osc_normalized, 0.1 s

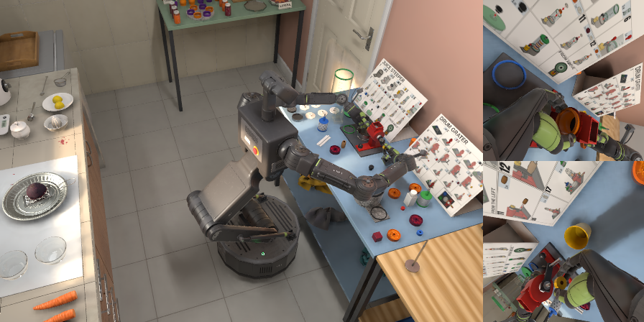R 580 -270 109, 16 99 1, 25 -3 -97, 19, tips 15 27 125, 23 61 125, 5 61 125, -10 43 56, -22 42 51. L 617 -115 115, -20 -98 -2, -73 13 67, 50, tips 15 -15 124, 24 -79 126, 7 -80 125, -10 -43 56, -22 -42 51. Base. Camera -804 -1212 1569, 34 60 -72, 87 -49 0

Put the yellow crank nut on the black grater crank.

[0.000, 0.000, 0.000, 0.000, 0.000, 0.000, 0.93, 0.000, 0.000, 0.000, 0.000, 0.000, 0.000, 0.000, 0.000, 0.000, 0.000, 0.000, 0.000, 0.000, 0.000, 0.000, 0.000, 0.000, 0.000, 0.000, 0.000, 0.000, 0.27, 0.000, 0.000, 0.000, 0.000, 0.000, 0.000, 0.000, 0.000, 0.000, 0.000, 0.000, 0.000, 0.000, 0.000, 0.000, 0.000, 0.000, 0.000]
